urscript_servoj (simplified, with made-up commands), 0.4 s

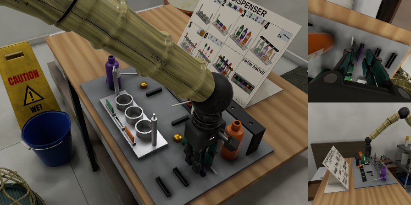R joints 136 8 -3 89 -5 -46 -107, 830 -322 51, 0 0 -100, -97 -23 0, 28. Torso joints 515. Camera 592 -685 653, 22 69 -69, 95 -30 0
servoj([2.3669, 0.1345, -0.0475, 1.5488, -0.0894, -0.8097, -1.8727])
rq_move(191)
set_torso([0.515])

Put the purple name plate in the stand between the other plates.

servoj([2.3678, 0.1340, -0.0467, 1.5498, -0.0892, -0.8097, -1.8719])
rq_move(255)
